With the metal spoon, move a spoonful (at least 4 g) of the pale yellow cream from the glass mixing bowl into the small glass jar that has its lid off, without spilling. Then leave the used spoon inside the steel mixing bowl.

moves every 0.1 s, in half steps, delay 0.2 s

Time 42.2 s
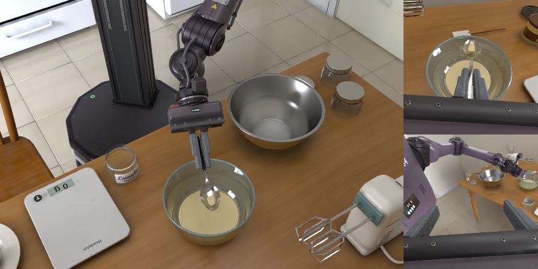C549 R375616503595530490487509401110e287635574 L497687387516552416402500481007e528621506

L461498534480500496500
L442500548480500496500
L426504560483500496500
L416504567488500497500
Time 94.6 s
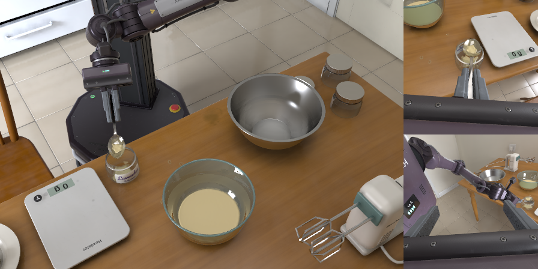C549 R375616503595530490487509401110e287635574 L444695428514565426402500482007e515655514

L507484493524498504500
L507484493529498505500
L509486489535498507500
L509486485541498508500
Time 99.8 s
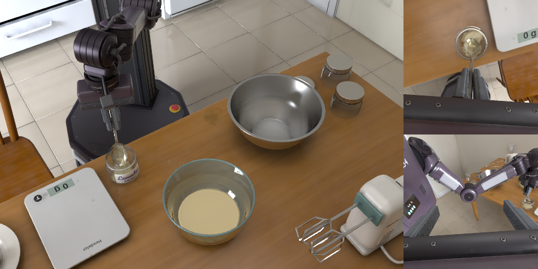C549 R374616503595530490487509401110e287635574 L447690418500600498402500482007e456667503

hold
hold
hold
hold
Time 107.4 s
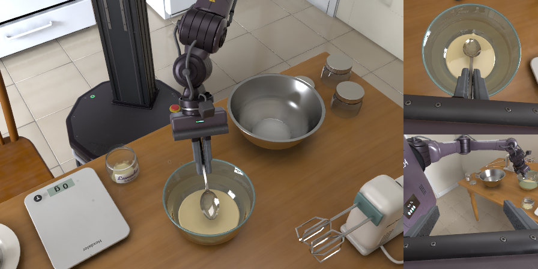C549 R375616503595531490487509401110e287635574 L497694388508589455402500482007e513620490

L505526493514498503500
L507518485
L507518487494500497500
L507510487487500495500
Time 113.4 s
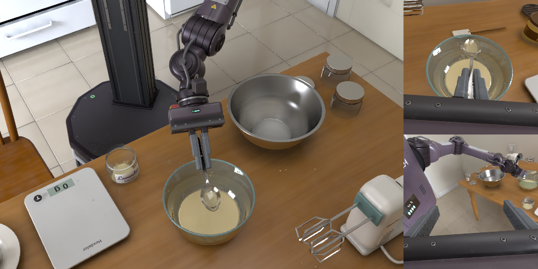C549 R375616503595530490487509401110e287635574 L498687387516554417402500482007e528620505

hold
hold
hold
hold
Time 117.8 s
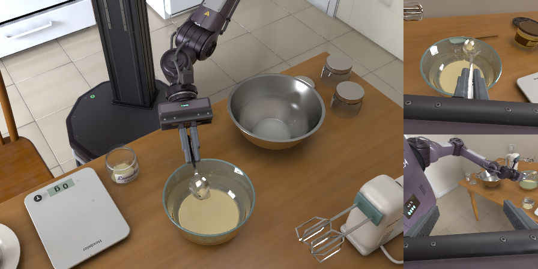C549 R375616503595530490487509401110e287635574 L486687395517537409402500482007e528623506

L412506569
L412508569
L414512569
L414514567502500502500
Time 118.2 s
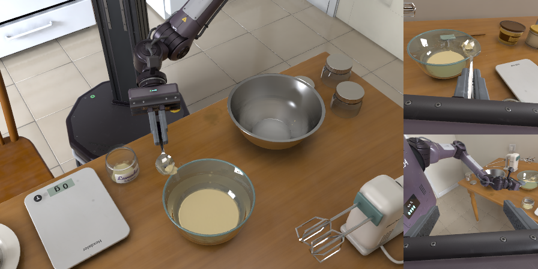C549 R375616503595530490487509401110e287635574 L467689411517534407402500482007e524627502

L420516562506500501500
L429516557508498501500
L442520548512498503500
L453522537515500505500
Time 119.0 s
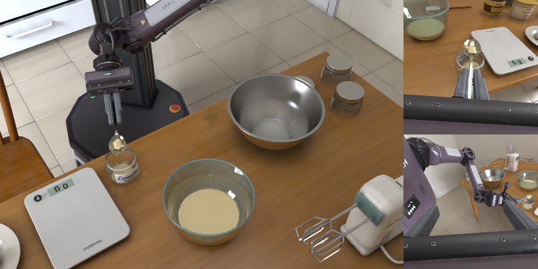C549 R374616504595530490487509401110e287635574 L445697428517548414402500481007e511637494

hold
L502498502500500500500
hold
hold
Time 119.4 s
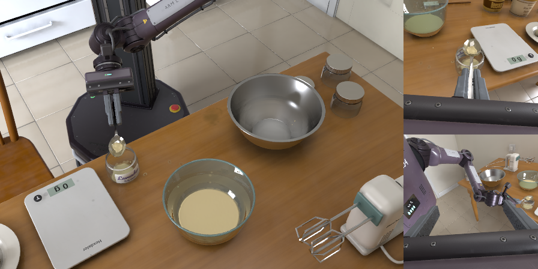C549 R375616503595530490487509401110e287635574 L445698428516549414402500482007e512638496

hold
hold
hold
hold
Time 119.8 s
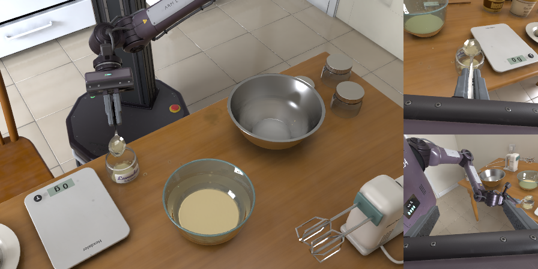C549 R374616503595530490487509401110e287635574 L445698428516549414402500482007e512638496

L498496504508500501500e514516523
L496492504516500502500e529534549
L498490504519500504500e524550562
L502490502517500504500e510560563
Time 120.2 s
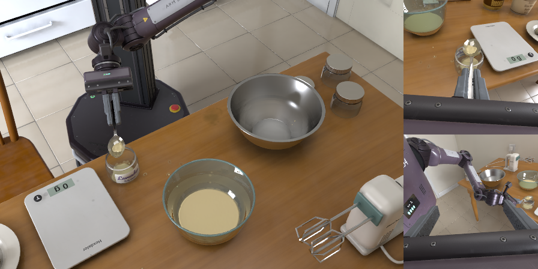C549 R374616503595530490487509401110e287635574 L444697428516554417402500482007e515641500

L504490500517500504500e496564561
L500488498516500502500
L500486498518500502500
L502486496522500504500
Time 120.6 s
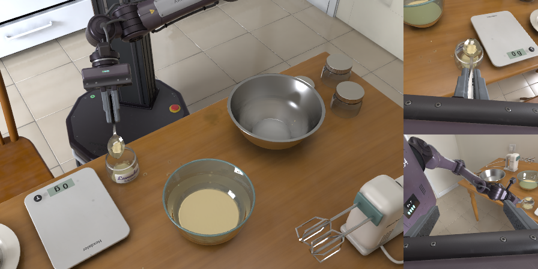C549 R375616504595530490487509401110e287635574 L444695428514565426402500482007e515655514

L507486493525498506500
L509484493527498505500
L509484489533498507500
L509486485541498508500
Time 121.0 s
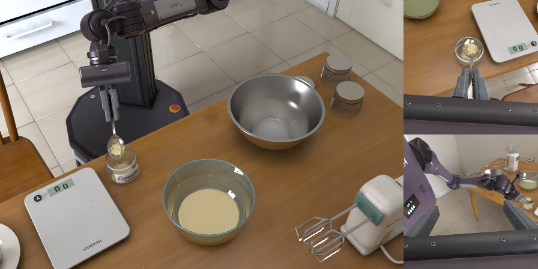C549 R375616504595530490487509401110e287635574 L444693427511579440402500482007e495674526

L506486483547498507500
L504486480547500509500
L504488478545500510500
L504492478541500508500
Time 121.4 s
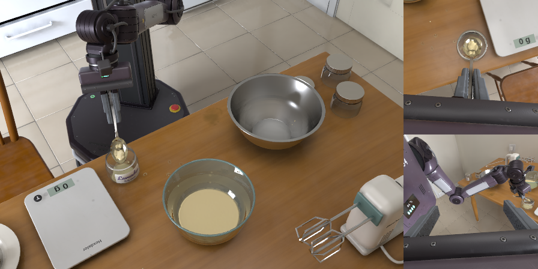C549 R374616503595530490487509401110e287635574 L446691423506595471402500481007e464676518

L506494481531500507500
L505494485522500504500
L503496494512500503500
hold
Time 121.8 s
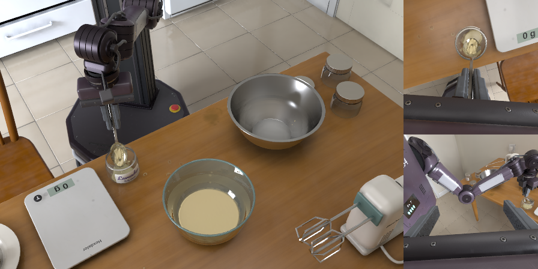C549 R374616503595530490487509401110e287635574 L446690418501600498402500482007e456668504

L502498502
hold
hold
hold
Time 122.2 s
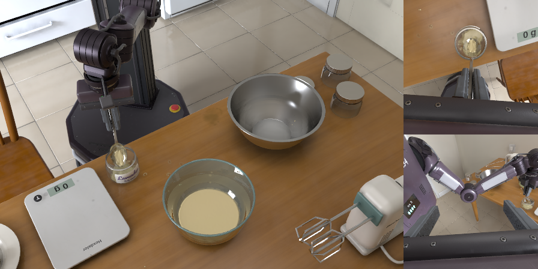C549 R374616504595530490487509401110e287635574 L446690418500600498402500482007e456667503

hold
L504498500
hold
hold
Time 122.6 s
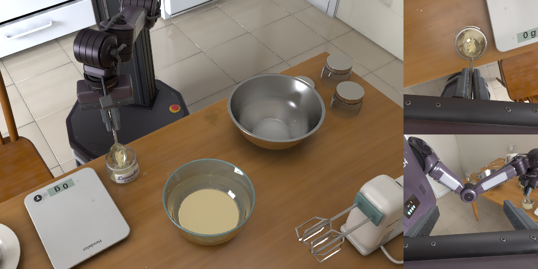C549 R374616503595530490487509401110e287635574 L446690418500600498402500482007e456667503

hold
hold
hold
hold
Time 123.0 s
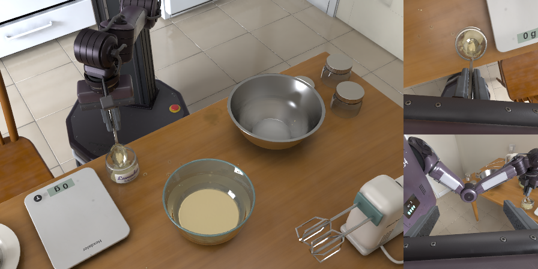C549 R374616503595530490487509401110e287635574 L446690418500600498402500482007e456667503

hold
hold
hold
hold
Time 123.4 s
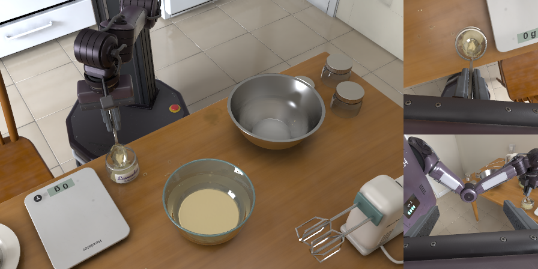C549 R374616503595530490487509401110e287635574 L446690418500600498402500482007e456667503

hold
hold
hold
hold
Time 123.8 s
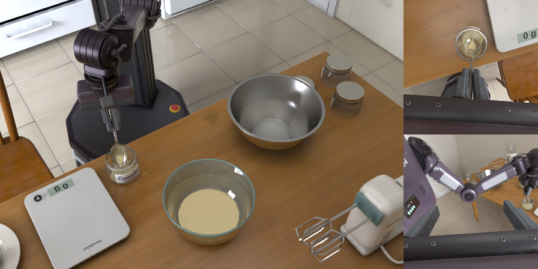C549 R374616503595530490487509401110e287635574 L446690418500600498402500482007e456667503

hold
hold
hold
hold
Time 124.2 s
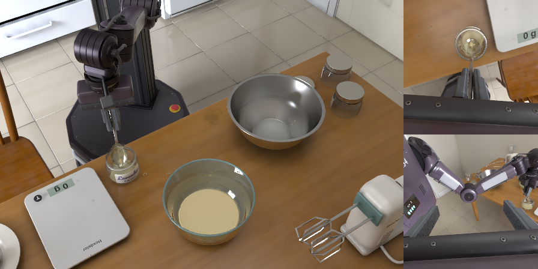C549 R374616503595530490487509401110e287635574 L446690418500600498402500482007e456667503

hold
hold
hold
hold
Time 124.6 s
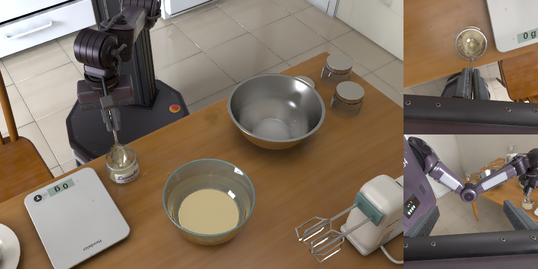C549 R374616503595530490487509401110e287635574 L446690418500600498402500482007e456667503

hold
hold
hold
hold
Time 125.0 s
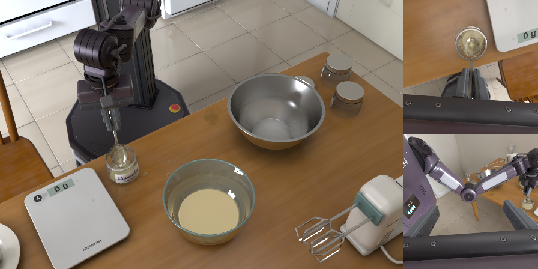C549 R374616503595530490487509401110e287635574 L446690418500600498402500482007e456667503

hold
hold
hold
hold
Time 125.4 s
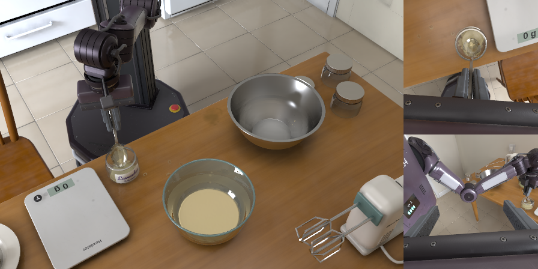C549 R374616503595530490487509401110e287635574 L446690418500600498402500482007e456667503

hold
hold
hold
hold
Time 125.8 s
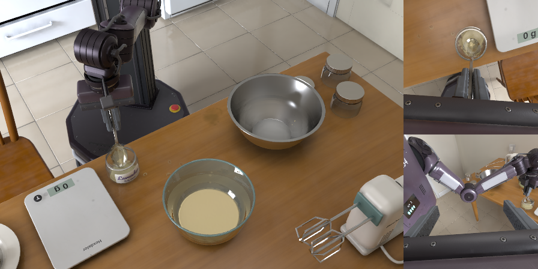C549 R374616503595530490487509401110e287635574 L446690418500600498402500482007e456667503

hold
hold
hold
hold
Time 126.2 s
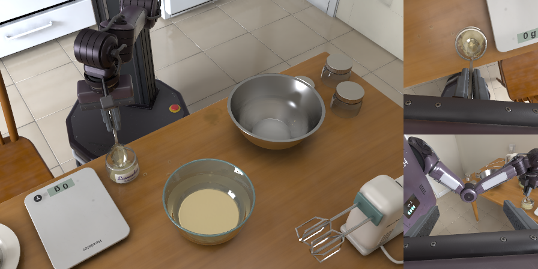C549 R374616503595530490487509401110e287635574 L446690418500600498402500482007e456667503

hold
hold
hold
hold
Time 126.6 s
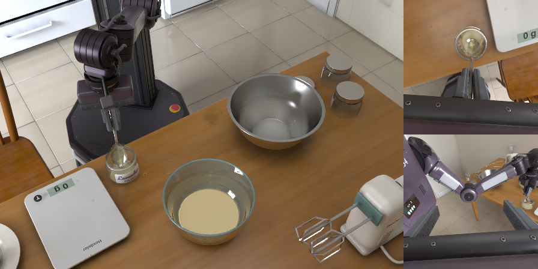C549 R374616503595530490487509401110e287635574 L446690418500600498402500482007e456667503

hold
hold
hold
hold
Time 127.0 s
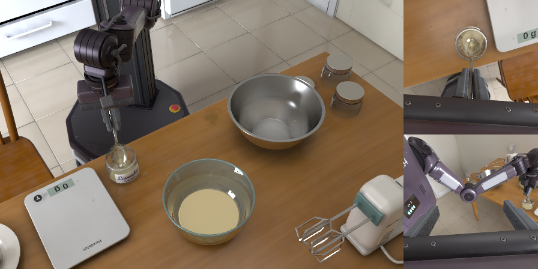C549 R374616503595530490487509401110e287635574 L446690418500600498402500482007e456667503

hold
hold
hold
hold
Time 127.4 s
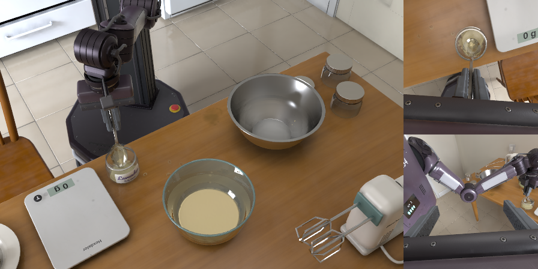C549 R374616503595530490487509401110e287635574 L446690418500600498402500482007e456667503

hold
hold
hold
hold
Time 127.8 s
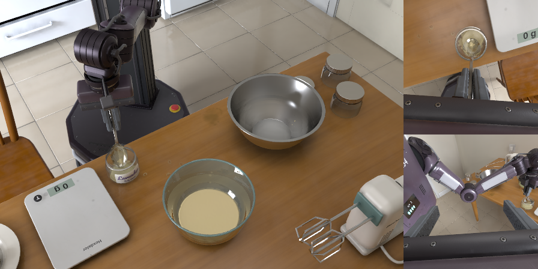C549 R374616503595530490487509401110e287635574 L446690418500600498402500482007e456667503

hold
hold
hold
hold
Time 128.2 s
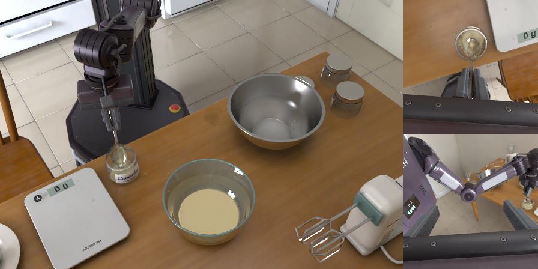C549 R374616503595530490487509401110e287635574 L446690418500600498402500482007e456667503

hold
hold
hold
hold
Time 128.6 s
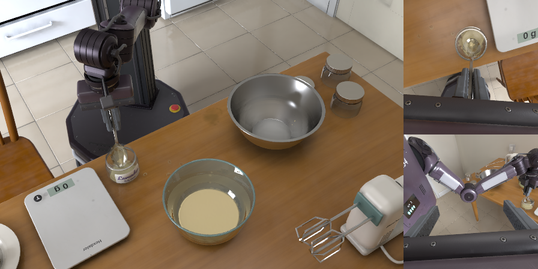C549 R374616503595530490487509401110e287635574 L446690418500600498402500482007e456667503

L501498510490500497500
L500498518475500494500
L499500526459500492500
L499502528449498491500
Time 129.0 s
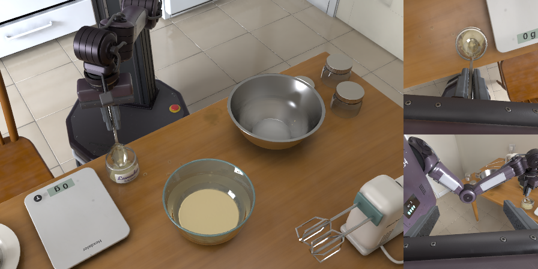C549 R374616503595530490487509401110e287635574 L446690420502599489402500482007e458670508

L499506526449500491500
L498508520451502491500
L498510516455500492500
L497512510465500495500
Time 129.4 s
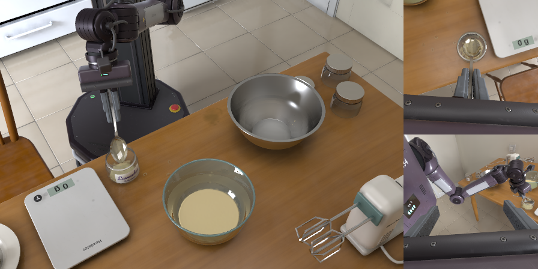C549 R374616504595530490487509401110e287635574 L445691425510587452402501481007e478678525

L499510506474502497500
L498506504476502496500
L496506504476500496500
L500508504478500496500
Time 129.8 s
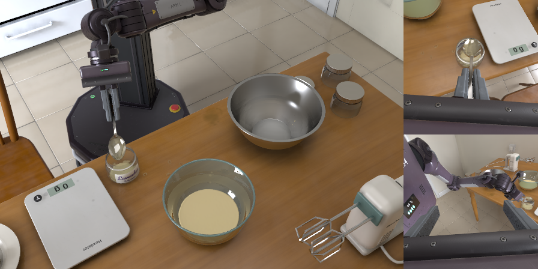C549 R374616503595530490487509401110e287635574 L444693427512573433402500482007e505667522

L500508504480502496500
L500508504481500496500
L500508504483500496500
L502508504486500497500e495446448
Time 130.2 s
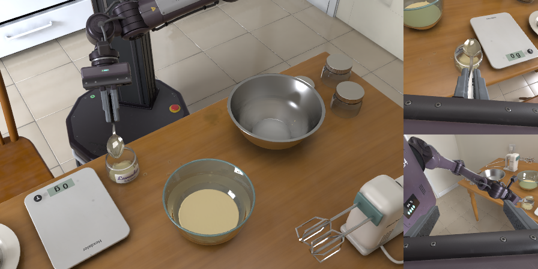C549 R375616503595530490487509401110e287635574 L444695427514561422402500481007e517647508

L503508506484500498500e481454448
L503506506481500496500
L504504502481500494500
L504500500483500496500e452464446
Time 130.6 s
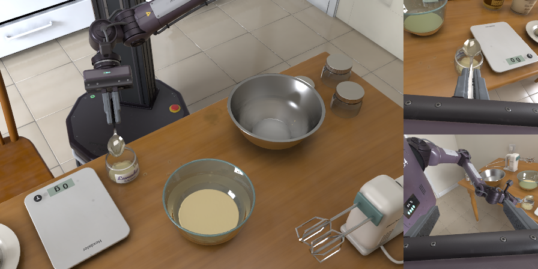C549 R375616504595530490487509401110e287635574 L444696427516550415402499482007e514634495

L504500502490500497500
hold
hold
hold
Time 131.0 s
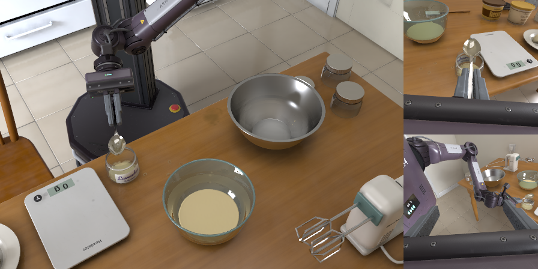C549 R374616503595530490487509401110e287635574 L445696427517542411402500482007e507628487

hold
hold
L498498504
hold
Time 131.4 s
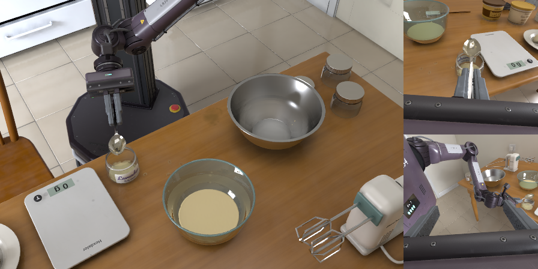C549 R375616503595530490487509401110e287635574 L445696427517542411402500482007e507628488

hold
hold
hold
hold
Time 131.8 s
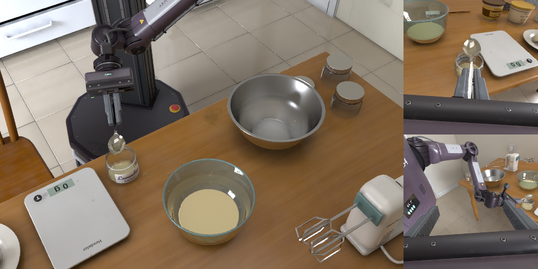C549 R374616503595530490487509401110e287635574 L445696427517542411402500482007e507628487

L506484503498498500500
L515470505496498500500
L529466509496496498500
L544468514496494498500
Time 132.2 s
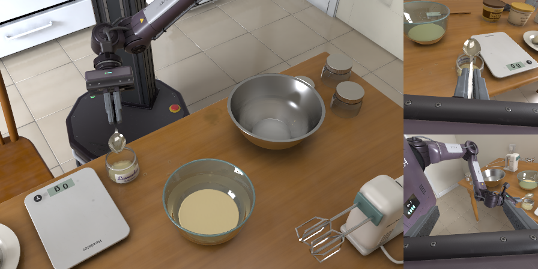C549 R374616503595530490487509401110e287635574 L446693427517541410402500481007e507625487

L556470517496492500500
L564474518496490500500
L564480518498490498500e513470507
L558484516500490498500e507502505
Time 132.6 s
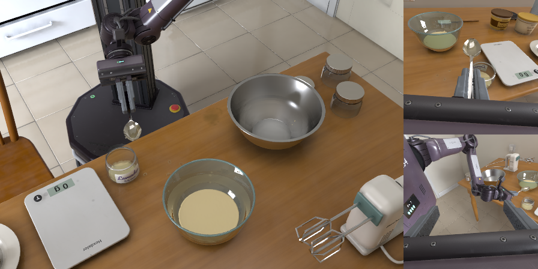C549 R375616503595530490487509401110e287635574 L459686431523538411403500475007e510614486

L558488516500492500500e511516509
L572488519500490500500e535508531
L591486525500486500500e560500554
L600488532500484500500e580504578
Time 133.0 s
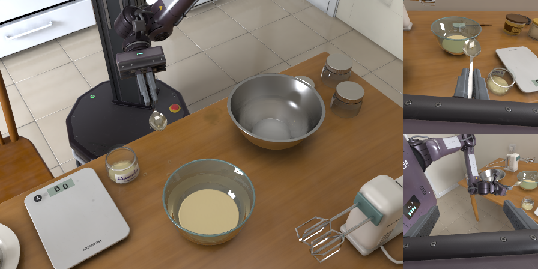C549 R374616503595530490487509401110e287635574 L472684433528539413405500469007e515615490

Re500498498 L600490532502486500500e592510615
L599492528504486502500e591502646
L603492528504486504500e575480649
L597496529506486503500
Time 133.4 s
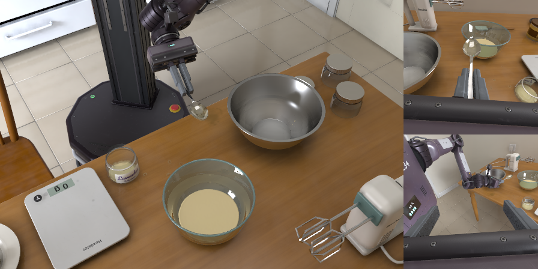C549 R375616503595530490487509401110e287635574 L494682439538542417409500458007e534615514

L591496525508488503500
L585500524511488505500
L579508524513490507500
L575510523515490509500
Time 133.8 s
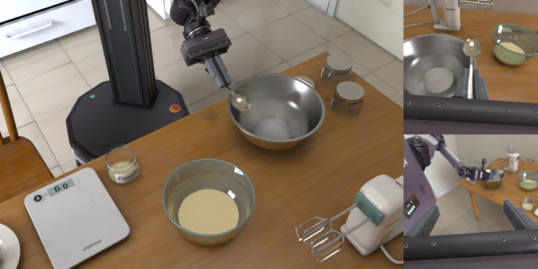C549 R375616503595530490487509401110e287635574 L515681444545547424414500449007e542608541

L566514520517490512500e498518560
L556520517522492516500e498528540
L550524513526494516500
L535530509530496517500
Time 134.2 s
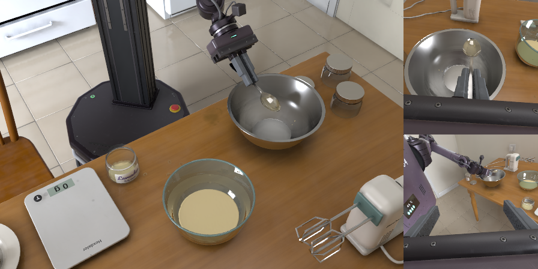C549 R375616504595530490487509401110e287635574 L530685448544561434417499444007e542610555

L518538502530498519500
L510544495528498519500
L507548493524500516500
L505544493519500512500
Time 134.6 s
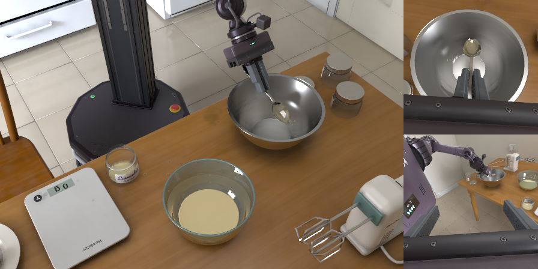C549 R375616503595530490487509401110e287635574 L535693448535579450419499442007e542612548

L506538497515500509500
L504528498509500505500
L502520500504500504500
L500508502
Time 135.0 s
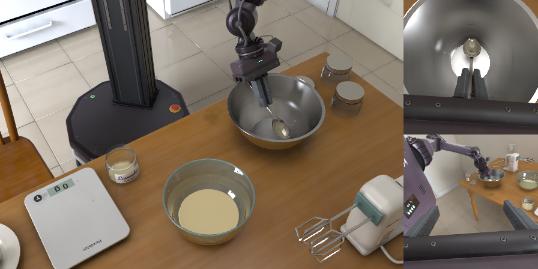C549 R375616503595531490487509401110e287635574 L537702446529587460419500441007e542610539

L498500502
hold
hold
hold
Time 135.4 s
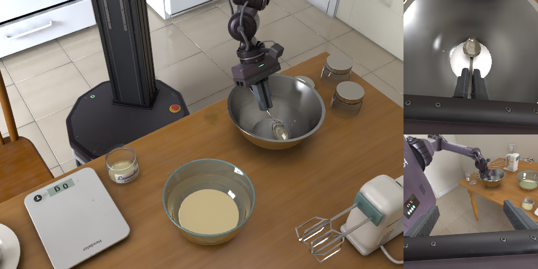C549 R375616503595530490487509401110e287635574 L537704446528587461419500441007e542610538

hold
L498496500
hold
hold
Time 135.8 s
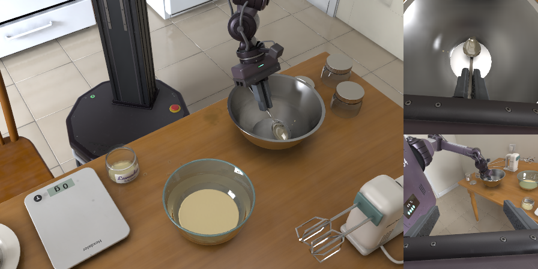C549 R375616503595530490487509401110e287635574 L537703446528587461419500442007e542610538

hold
L498498502500500500538
hold
hold
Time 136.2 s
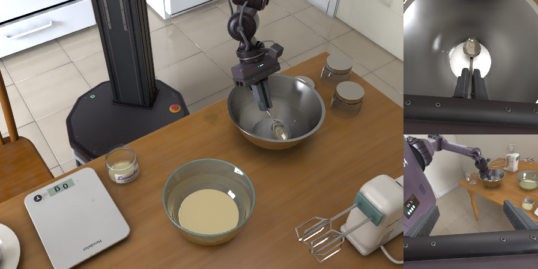C549 R375616503595530490487509401110e287635574 L536703446528587461419500441007e542610538

hold
hold
L500498502
hold
